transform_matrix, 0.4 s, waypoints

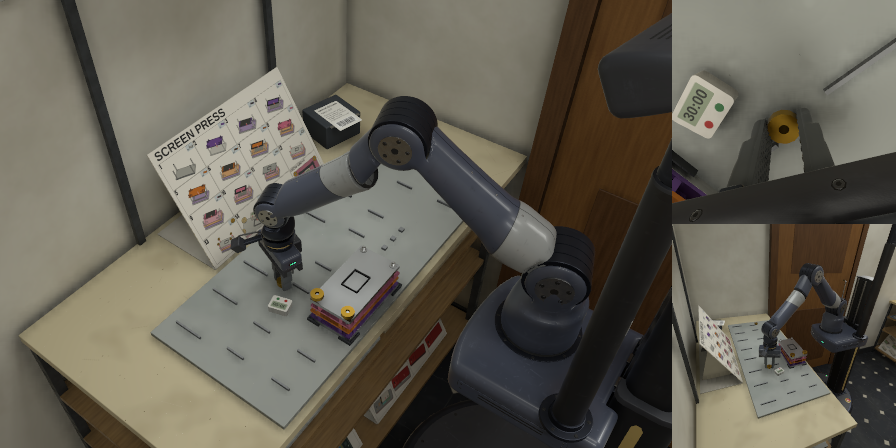R 573 158 29, 0 0 -100, 93 -36 0, 25. Base. Camera -94 852 1153, 42 -57 -71, -80 -60 -1
matrix: 0.364 0.932 0.000 0.573 0.932 -0.364 -0.003 0.158 -0.003 0.001 -1.000 0.029; gripper: 0.025
base: 0.000 0.000 0.000

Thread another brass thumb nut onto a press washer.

matrix: 0.364 0.931 0.001 0.573 0.931 -0.364 -0.002 0.158 -0.001 0.002 -1.000 0.029; gripper: 0.016
